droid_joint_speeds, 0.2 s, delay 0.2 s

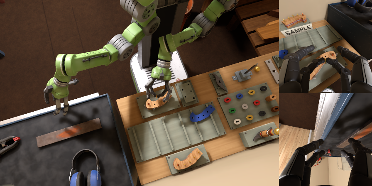R joints 64 -16 79 69 35 -117 -46, 296 -676 167, 20 -58 -79, 94 34 0, 65, tips 18 -12 146, 18 69 147, -18 52 147, -18 -9 146. L joints -65 -25 62 84 124 91 -86, 397 -211 108, 70 -40 -59, -49 -87 0, 60, tips 18 38 147, 18 -38 147, -18 -8 144, -18 8 144. Torso joints 673. Base. Camera 637 -368 1082, -28 8 -96, 30 95 -1

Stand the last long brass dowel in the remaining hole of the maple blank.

[0.00, -0.01, 0.01, 0.01, 0.00, 0.00, 0.00, 0.48, 0.000, 0.000, 0.000, 0.000, 0.000, 0.000, 0.000, 0.000, 0.000, 0.000, 0.000, 0.000, 0.04, 0.05, -0.06, -0.05, 0.05, -0.09, 0.03, 0.53, 0.000, 0.000, 0.000, 0.000, 0.000, 0.000, 0.000, 0.000, 0.000, 0.000, 0.000, 0.000, 0.000, 0.000, 0.000, 0.00]
